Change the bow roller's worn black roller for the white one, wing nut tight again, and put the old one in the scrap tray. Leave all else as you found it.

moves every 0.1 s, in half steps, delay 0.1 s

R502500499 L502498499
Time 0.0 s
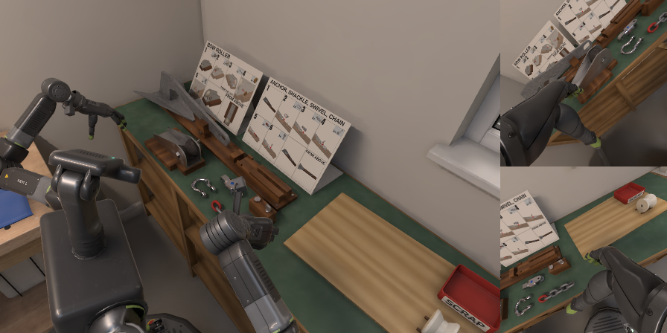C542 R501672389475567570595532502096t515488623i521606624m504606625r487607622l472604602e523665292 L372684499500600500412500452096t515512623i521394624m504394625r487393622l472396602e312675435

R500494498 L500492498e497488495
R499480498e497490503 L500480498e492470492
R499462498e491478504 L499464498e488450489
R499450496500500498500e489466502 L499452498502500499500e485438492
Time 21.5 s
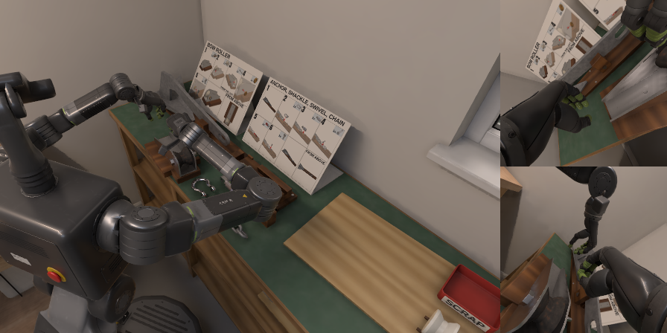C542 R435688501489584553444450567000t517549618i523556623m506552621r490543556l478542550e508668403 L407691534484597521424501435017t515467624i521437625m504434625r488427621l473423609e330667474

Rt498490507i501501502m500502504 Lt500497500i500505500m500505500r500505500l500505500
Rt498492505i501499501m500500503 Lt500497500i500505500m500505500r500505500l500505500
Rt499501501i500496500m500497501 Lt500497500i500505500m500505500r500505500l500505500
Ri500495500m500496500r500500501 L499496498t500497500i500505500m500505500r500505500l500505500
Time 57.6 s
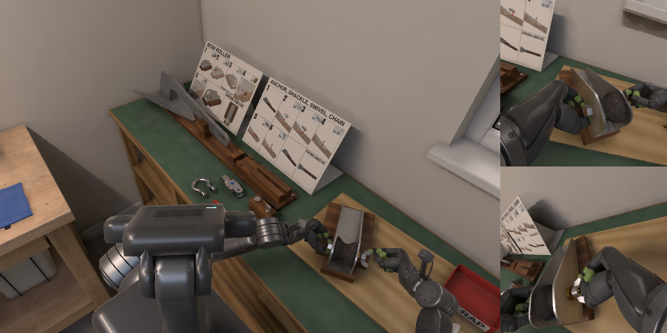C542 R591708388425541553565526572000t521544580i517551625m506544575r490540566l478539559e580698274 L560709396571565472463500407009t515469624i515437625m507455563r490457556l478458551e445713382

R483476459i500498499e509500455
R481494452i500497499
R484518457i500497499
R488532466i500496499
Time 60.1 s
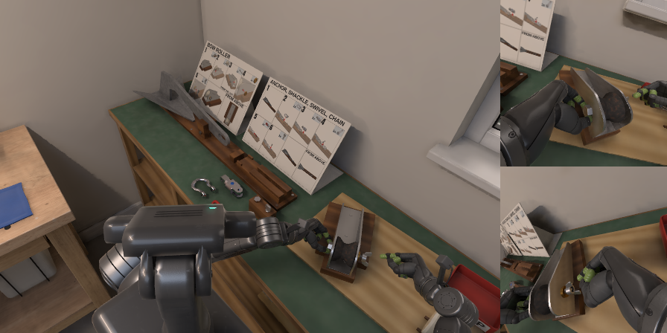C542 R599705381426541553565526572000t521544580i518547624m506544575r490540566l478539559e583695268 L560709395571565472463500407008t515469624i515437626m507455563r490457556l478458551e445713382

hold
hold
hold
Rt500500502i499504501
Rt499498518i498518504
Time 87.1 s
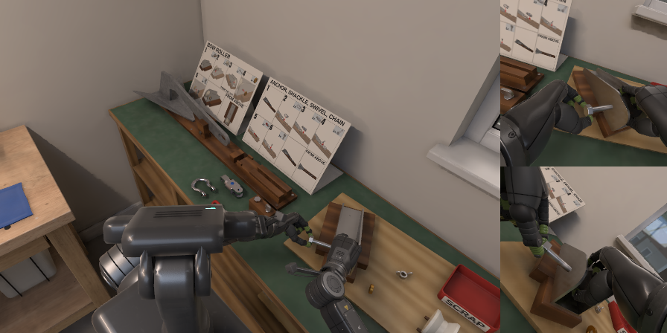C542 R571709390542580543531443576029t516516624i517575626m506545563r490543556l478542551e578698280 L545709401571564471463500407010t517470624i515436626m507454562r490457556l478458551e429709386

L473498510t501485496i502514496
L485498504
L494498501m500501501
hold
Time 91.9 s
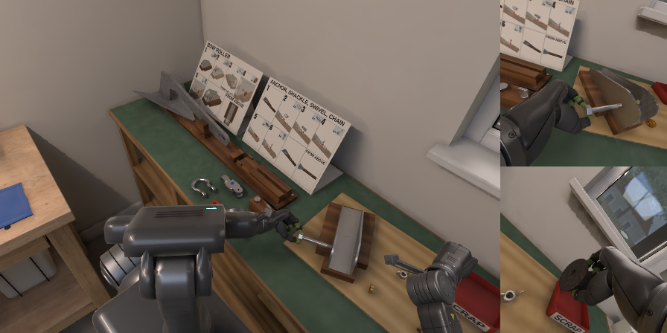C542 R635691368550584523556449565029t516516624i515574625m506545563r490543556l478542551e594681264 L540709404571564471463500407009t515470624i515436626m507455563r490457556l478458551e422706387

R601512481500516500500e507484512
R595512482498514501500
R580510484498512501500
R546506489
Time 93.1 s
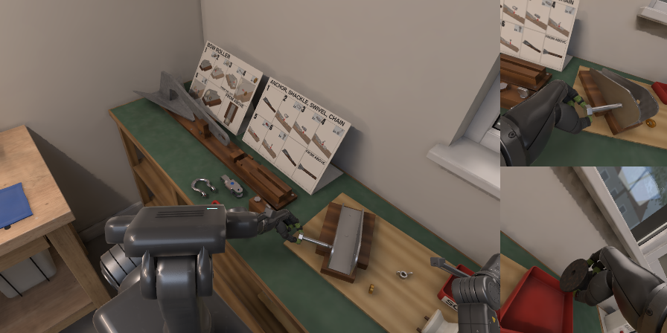C542 R663698363552584514565450557029t514516624i515574625m506545563r490543556l478542551e595678267 L540709404571564471463500407009t515470624i515436626m507455563r490457556l478458551e422706387

R498568500
R496564499500496500500
R496550499
R498534500
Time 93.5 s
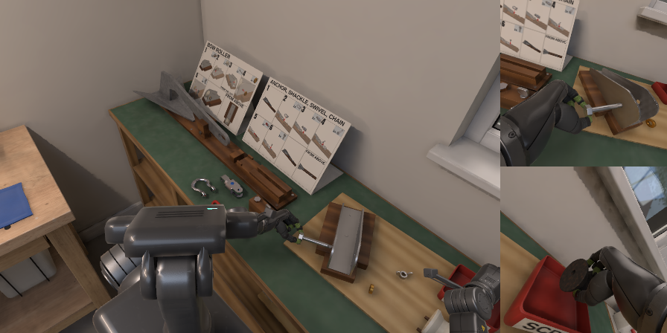C542 R663711363551584516563451559029t514516624i515574625m506545563r490543556l478542551e592683267 L540709404571564471463500407009t515470624i515436626m507455563r490457556l478458551e422706387

R499528498
R496518499
R499508498
hold
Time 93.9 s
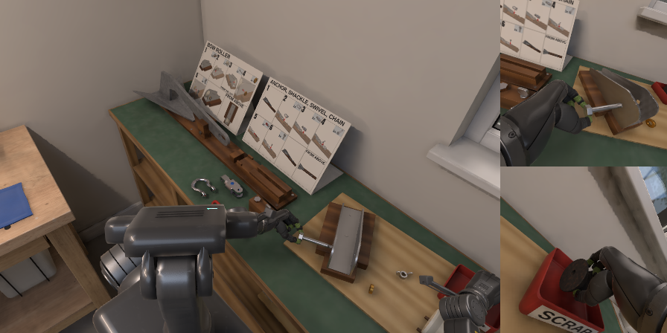C542 R663717363551584516563450559029t514516624i515574625m506545563r490543556l478542551e591685268 L540709404571564471463500407009t515470624i515436626m507455563r490457556l478458551e422706387

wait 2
R498498500t501511499i501490498
Rt501500500i500499500
Rt500499500i500501500
Rt500499500i500501500
Rt500498500i500502500
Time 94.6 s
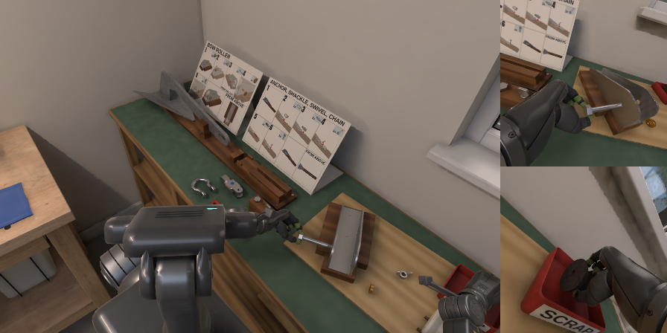C542 R663717363551584516563450559032t514514624i515576626m506545563r490543556l478542551e591685268 L540709404571564471463500407009t515470624i515436626m507455563r490457556l478458551e422706387

Rt500497500i500502500
R499498498t500492500i500509500m500499504r500499502l501498502
Rt501493500i500510500m500498507r500498506l500499503
Rm500498507l501498506
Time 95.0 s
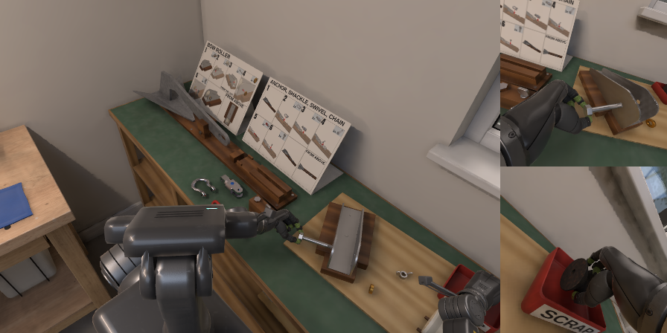C542 R663717363551584516563450559039t514509624i515582626m506544565r490542557l478541552e591685268 L540709404571564471463500407009t515470624i515436626m507455563r490457556l478458551e422706387

Rm500500506r500499503l500500504
R495484497m500500505r500500502l500500502e506490493
R489462495r500500502l500500502e510484486
R481442493e513480481
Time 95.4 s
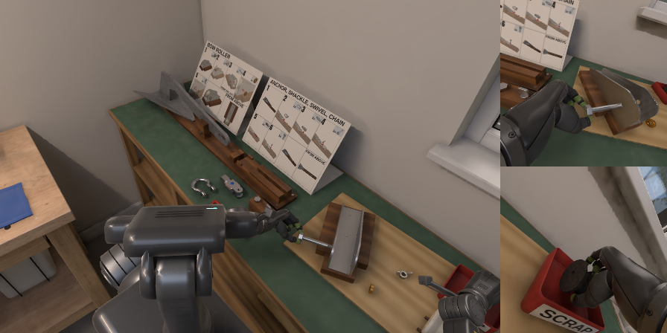C542 R662714362551584516563450559045t515506624i515587626m506543574r490541563l478540557e592684267 L540709404571564471463500407009t515470624i515436626m507455563r490457556l478458551e422706387

R473432491r500500502
R467428482r500500502l500500501
R458432469r500500502
R443440453t500499500i500501500
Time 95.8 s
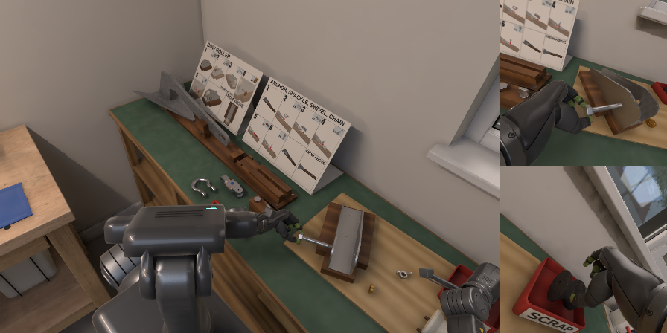C542 R655700359551584516563450559045t515506624i515587626m506543574r490540565l478540559e594680261 L540709404571564471463500407009t515470624i515436626m507455563r490457556l478458551e422706387

R430448440l501499501
R420460431i500502500e501486422
R410476429502500499500t500499500e495490420
R405496432503502497500e485500424
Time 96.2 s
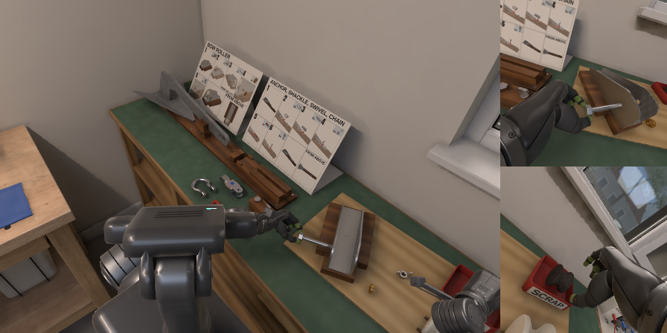C542 R642692348552584516563450559046t515505624i515589626m506543574r490540566l479539560e594679250 L540709404571564471463500407009t515470624i515436626m507455563r490457556l478458551e422706387

R402516439506504493500e477512435
R409526449506504493500
R424528459505504495500
R449520473505502497500
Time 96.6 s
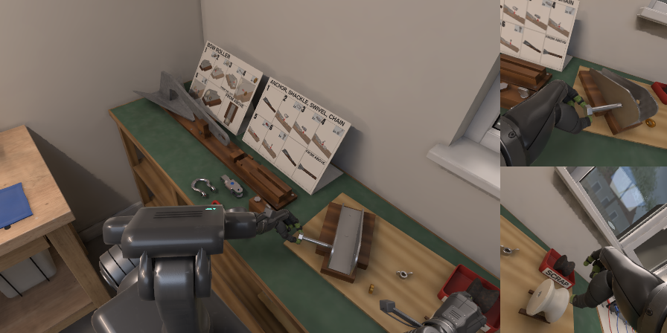C542 R623695336556581519562444556047t515504624i515589626m506543574r490540566l479539560e590680236 L540709404571564471463500407009t515470624i515436626m507455563r490457556l478458551e422706387

R474512488
hold
hold
hold
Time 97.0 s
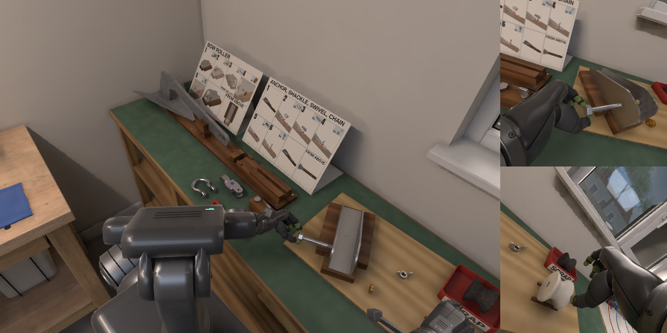C542 R619697334557580520561443554047t515504624i515589626m506543574r490540566l479539560e588682233 L539709404571564471463500407009t515470624i515436626m507455563r490457556l478458551e422706387

R500498500
hold
R500498500
R500500502
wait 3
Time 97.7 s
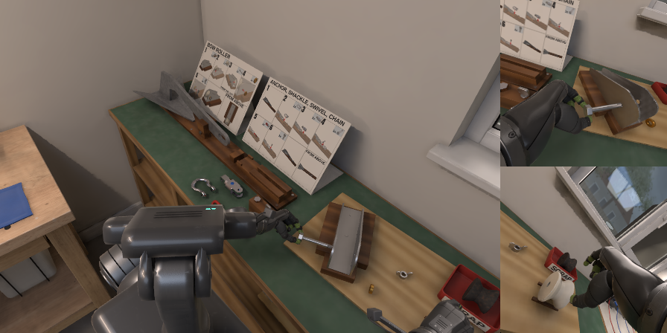C542 R619697334557580520561443554047t515504624i515589626m506543574r490540566l479539560e588682233 L539709404571564471463500407009t515470624i515436626m507455563r490457556l478458551e422706387

R504518501500498500500
R510538502500494500500
R514552503500492500500
R515550506500492498500
R515544506
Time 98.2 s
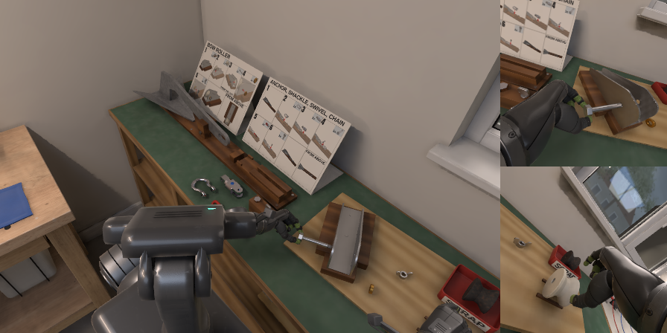C542 R621705335556580522559443557047t515504624i515589626m506543574r490540566l479539560e586684231 L539709404571564471463500407009t515470624i515436626m507455563r490457556l478458551e422706387

R515536508500498500500e498506501
R515532508
R517530506
R517532506
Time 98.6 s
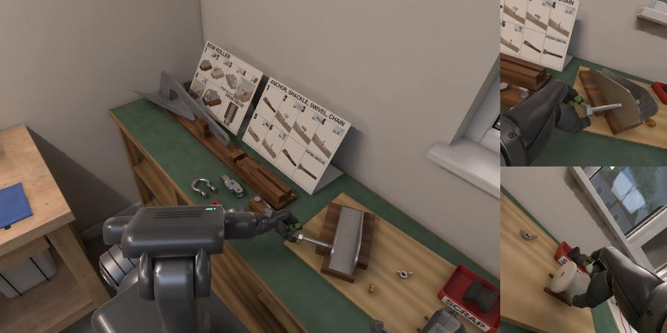C542 R624713336556580523558443558047t515504624i515589626m506543574r490540566l479539560e585686232 L539709404571564471463500407009t515470624i515436626m507455563r490457556l478458551e422706387

R515528506
R507516504
hold
R500500500
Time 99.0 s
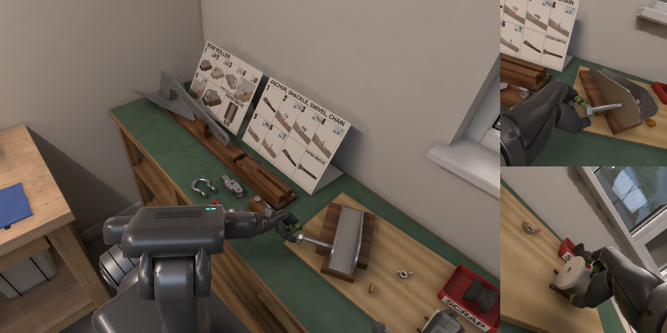C542 R626718337556580523558443558047t515504624i515589626m506543574r490540566l479539560e584687233 L539709404571564471463500407009t515470624i515436626m507455563r490457556l478458551e422706387

Rt500502500i500498500
Rt500505500i500496500
hold
Rt500504500i500496500
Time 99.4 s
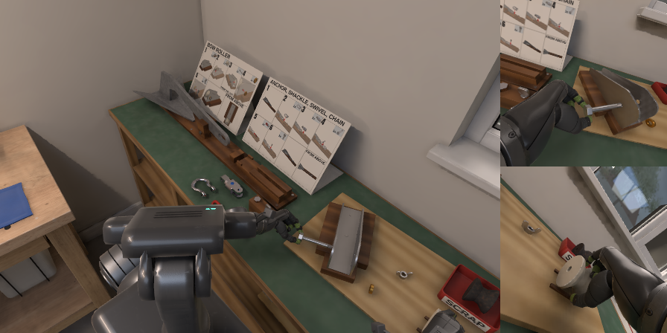C542 R626718337556580523558443558043t515507624i515587626m506543574r490540566l479539560e584687233 L539709404571564471463500407009t515470624i515436626m507455563r490457556l478458551e422706387

Rt500504500i500496500
Rt500504500i500496500
Rt500504500i500496500
Rt500503500i500495500
Rt500499500i500495500
Rt500503500i500497500
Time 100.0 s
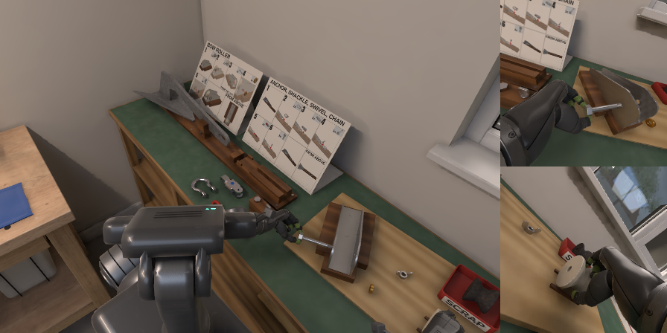C542 R626718337556580523558443558035t515512624i515580626m506543574r490540566l479539560e584687233 L539709404571564471463500407009t515470624i515436626m507455563r490457556l478458551e422706387

Rt501511499i501490499m500500498r500500498l500500498
Rt501520497i502483497m500500497r500500497
Rt501520497i502481497m500500497l501500497
Rt500521496i501480496m500500497r500500497
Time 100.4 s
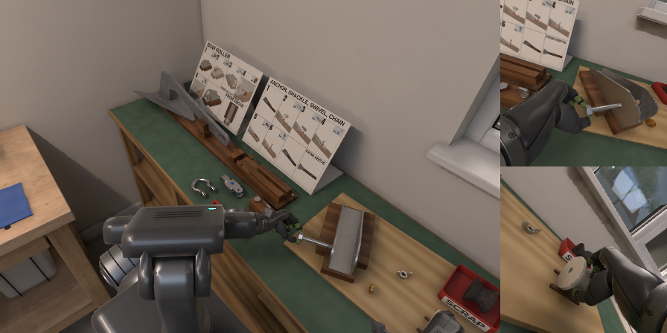C542 R626718337556580523558443558028t516517624i516576625m506543571r490540563l479539558e584687233 L540709404571564471463500407009t515470624i515436626m507455563r490457556l478458551e422706387

Ri501480496m500500497r500500497l501501497
Rm500500497
Rt501521496m500500497r500500497l500500498
Rm500500497l500500498
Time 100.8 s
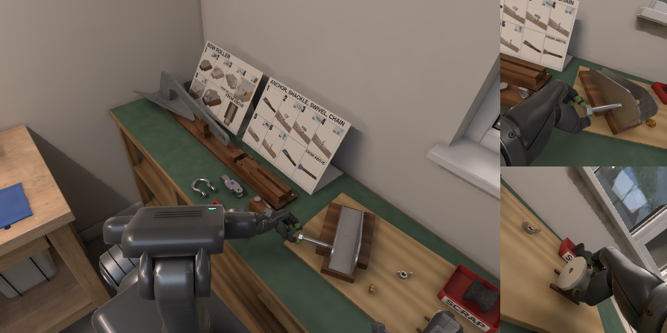C542 R626718337556580523558443558028t515517624i515575625m506543568r490540561l479540555e584687233 L540709404571564471463500407009t515470624i515436626m507455563r490457556l478458551e422706387

Rm500500497r500501497l500500498
hold
Rm500501498r499501498l500501498
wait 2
R500478500m500501499r500501499l500501499
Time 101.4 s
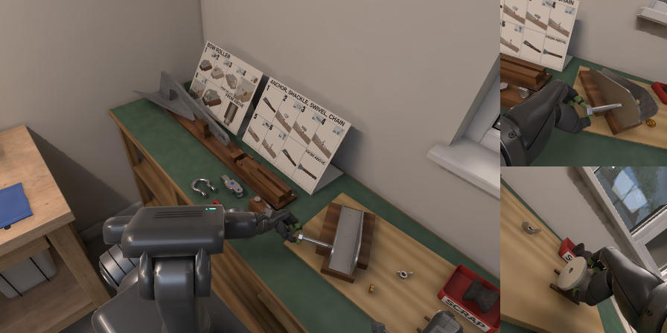C542 R626718337556580523558443558028t515517624i515575625m506544564r490541557l479541551e584687233 L540709404571564471463500407009t515470624i515436626m507455563r490457556l478458551e422706387

R500458500
R495434503
R485424504e519474505
R477408509e522472512
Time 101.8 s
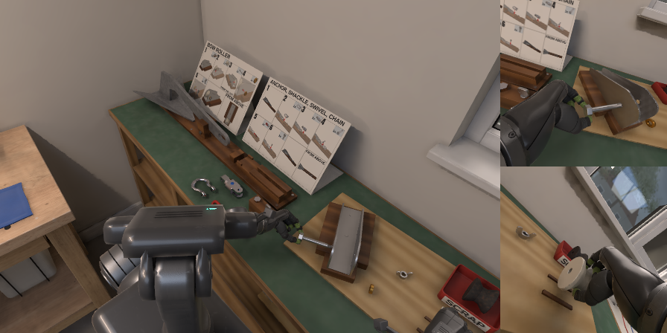C542 R626709338556580523558443558029t515517624i515575625m506545563r490542556l478542551e587684233 L540709404571564471463500407009t515470624i515436626m507455563r490457556l478458551e422706387

R470402513e523476524
R457406525500496500500
R443418538500494500500
R432438549500488500500
